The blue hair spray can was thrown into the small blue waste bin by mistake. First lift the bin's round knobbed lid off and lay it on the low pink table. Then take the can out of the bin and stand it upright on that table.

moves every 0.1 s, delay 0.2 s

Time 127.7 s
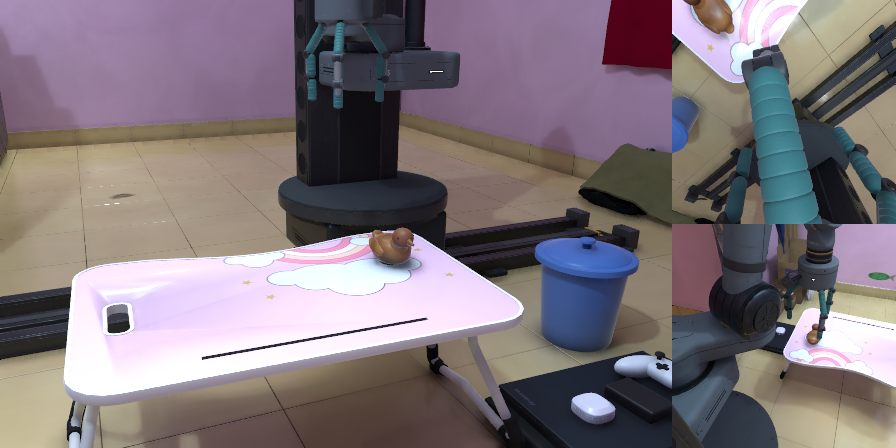C518 R503529530500600499408499460128e504414572

hold
R504501501
R510503502
R521506503
R533509505500500500493
R542512508
R547514509500500500486e523502490
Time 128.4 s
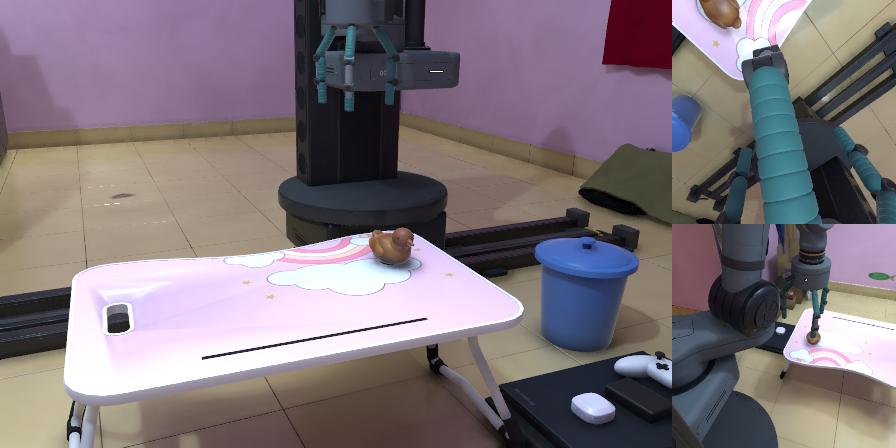C518 R512532531500600499408499460128e508414571

R550514509e523504487
R550514509500500500491e525506487
R551515509e527509487
R551516509500500499488e529511489
R550516509e531512491
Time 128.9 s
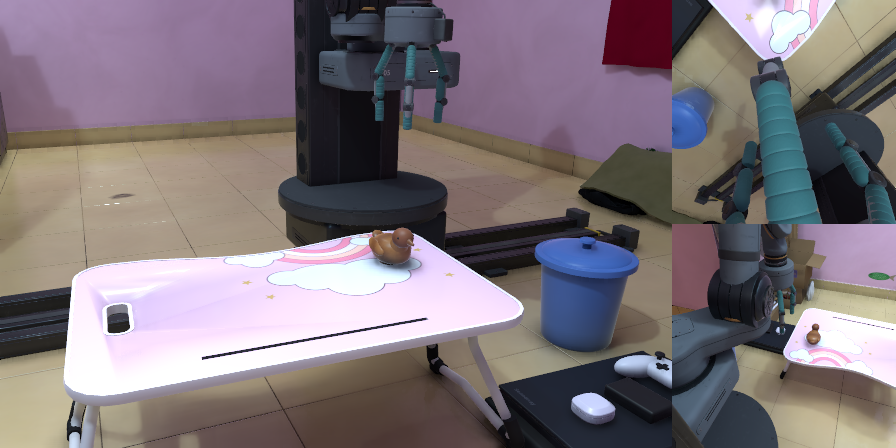C518 R539540536498600499408498460106e523417564

R551516509501500498488e533513492
R551517508
R551517508500500499488
R551517508
R550518508500500498488
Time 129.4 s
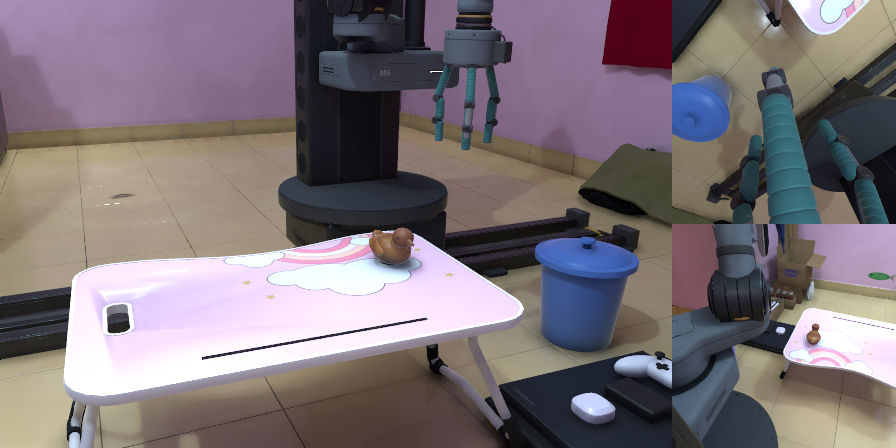C518 R567549541498600500408498461088e545424560

R549519508
R550519508500500499489
R550520508
R549521508500499499488
R548523507
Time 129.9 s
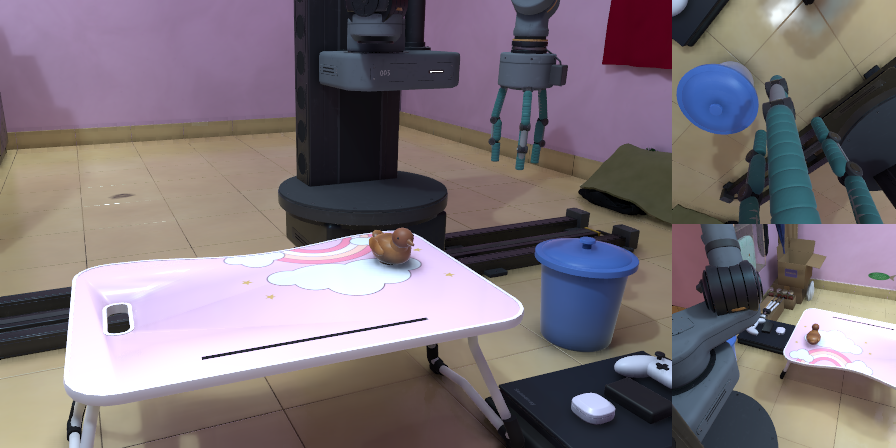C518 R594560547499600500408499461069e569435560

R547524507499500499489
R546526507
R545529507
R539532506
R532533504
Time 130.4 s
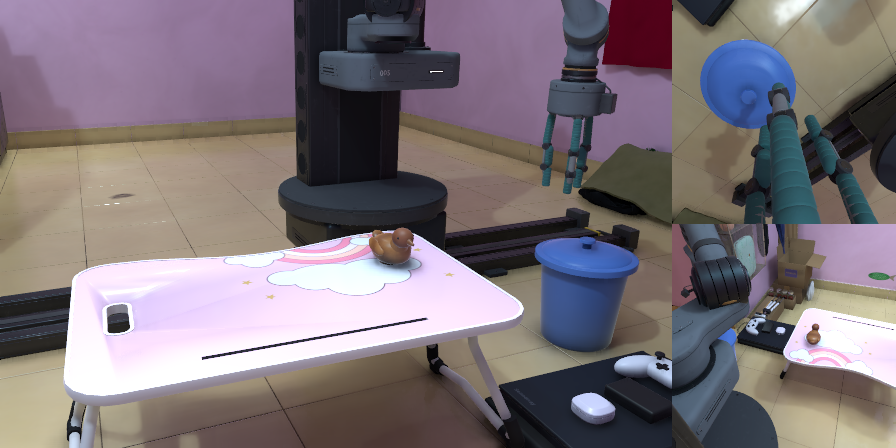C518 R620574551499600500408499460054e591451563

R521528502
R510520501
R504511499
hold
hold
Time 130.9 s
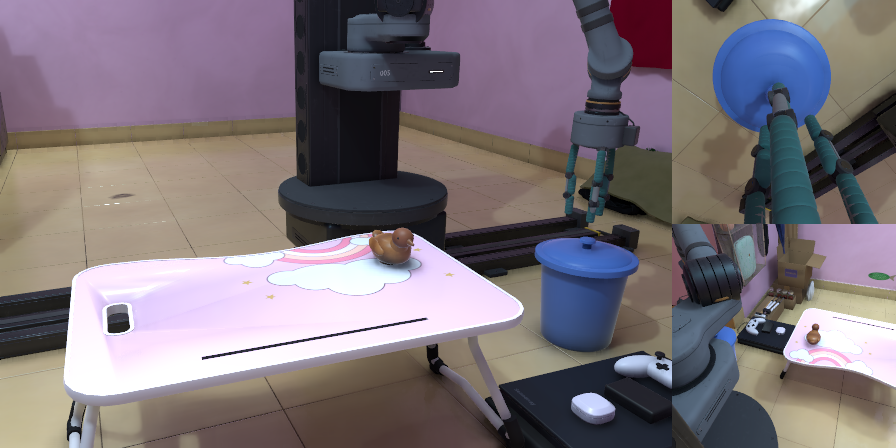C518 R630587553499600500408499460054e600464564

R499500500
hold
R501504499
R504510497500500500497
R504519496
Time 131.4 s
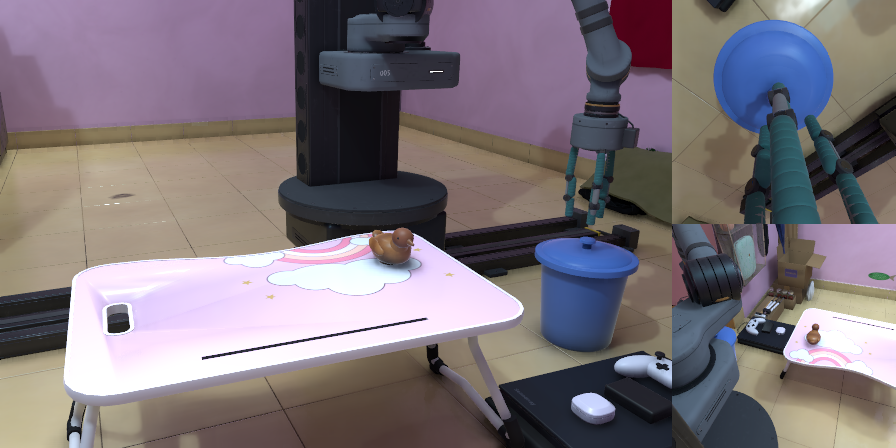C518 R630588553500600500408500460054e600464563

R503527496
R502528498
R501522500
R500512500
R500504499
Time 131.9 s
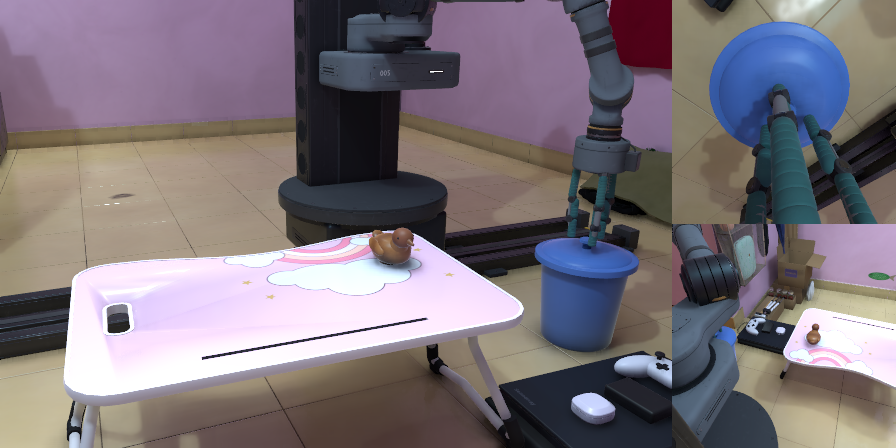C518 R631600551499600500408499460051e604476562

R500501500
R500500500500500500469
hold
hold
hold
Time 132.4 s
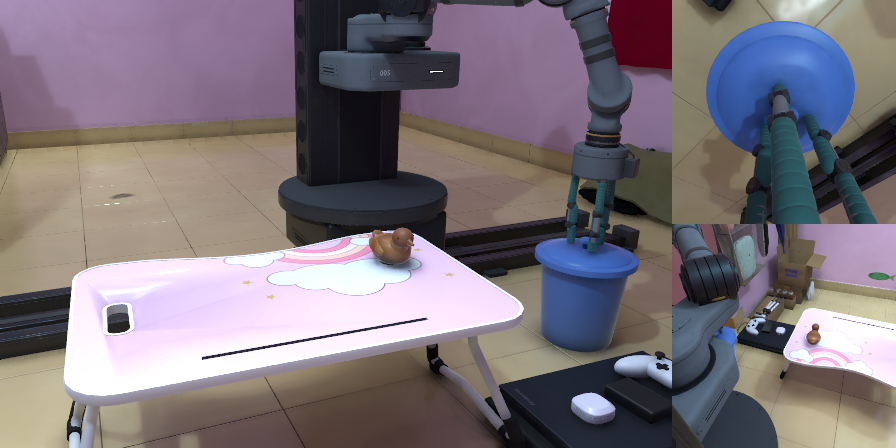C518 R631601551500600500408500460048e604476562

hold
hold
hold
hold
hold
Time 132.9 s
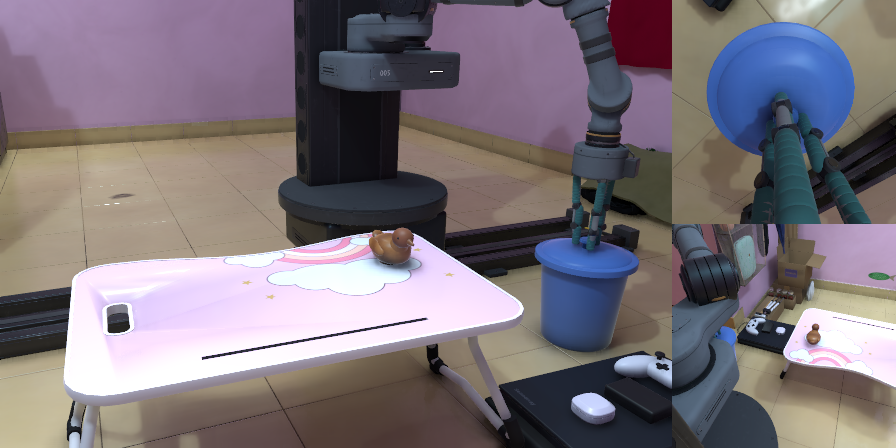C518 R631601551500600500408500460030e604476562

hold
R500494500
R500485500
R497472499
R494462496
R485457491
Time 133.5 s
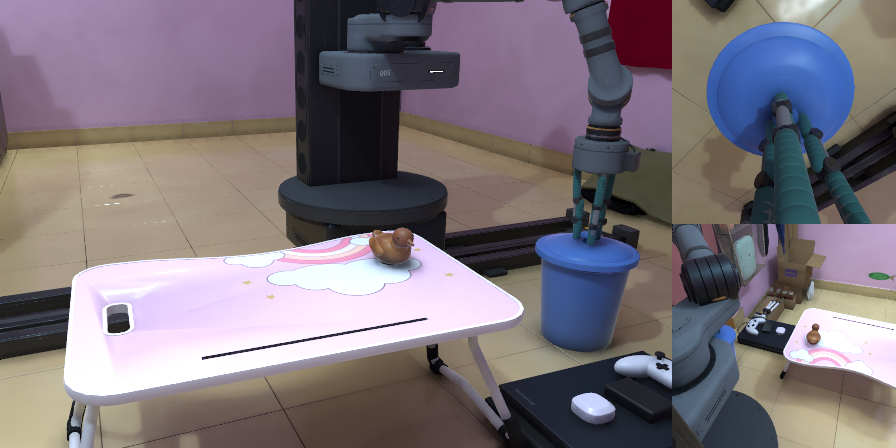C518 R631595551500600499408500460030e602470562

R475458487
R468462483e465466490
R464467480
R460471478
R459474477
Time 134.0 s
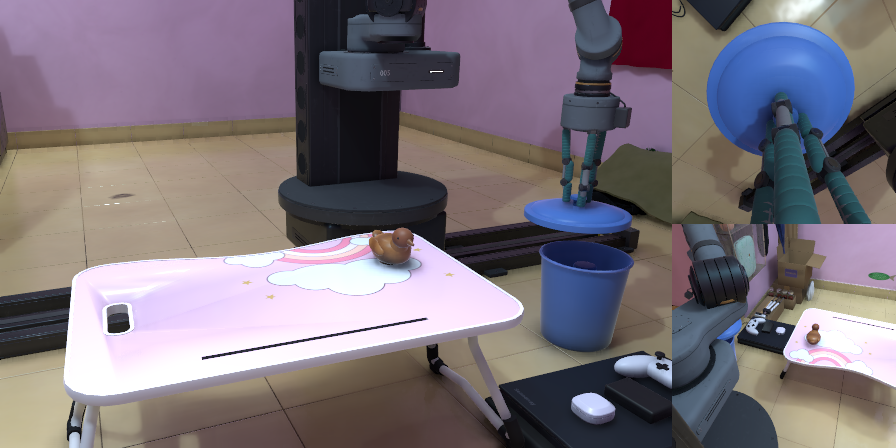C518 R617573543500600499408500460030e587451558

R457477476
R457479476
R456481476501500500500
R456482476
R456483475
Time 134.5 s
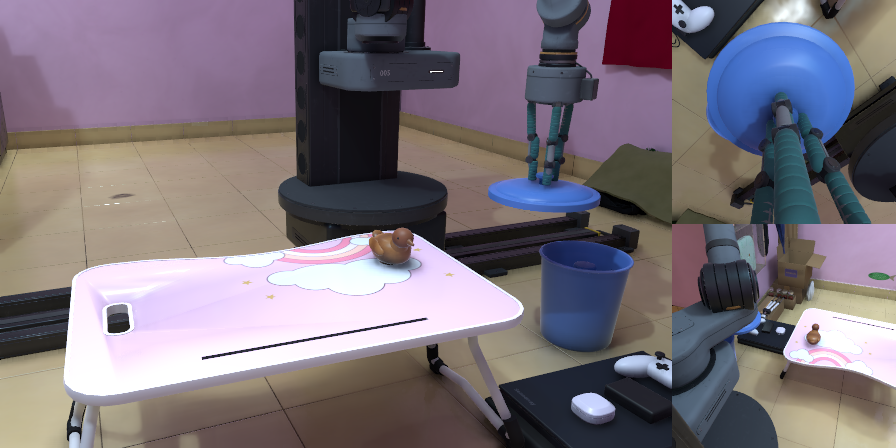C518 R594561530500600500408500460030e566439551

R456484475
R455486475
R455486475
R455486475
R455485475
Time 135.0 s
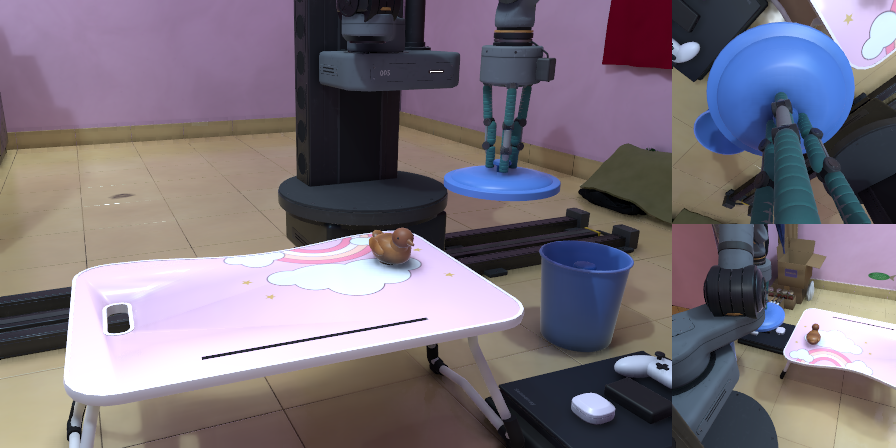C518 R569552516500600500408501460030e546433545

R455485474
R455486474
R455486474
R455486475
R455487475
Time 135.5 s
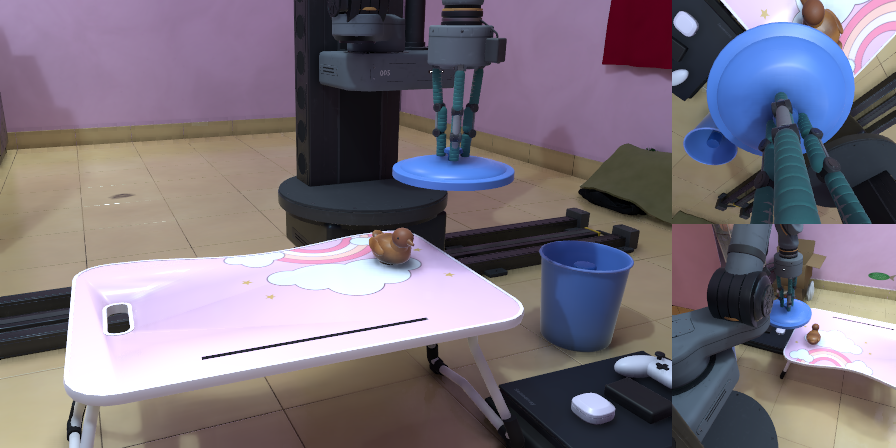C518 R544544502500600500408500460030e528430541

R455489474499500500500
R455492474
R453495474
R453499473
R454504474
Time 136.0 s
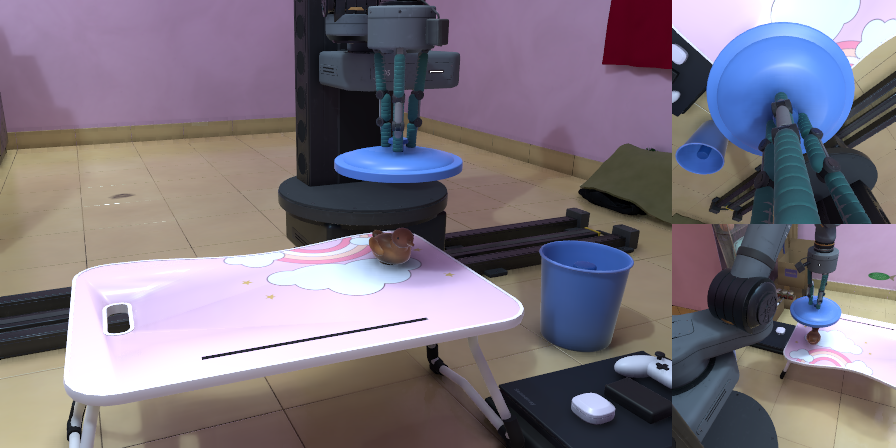C518 R519539487500600500408500460030e513433536

R456512475
R457519475
R461528478
R467536481
R475544485
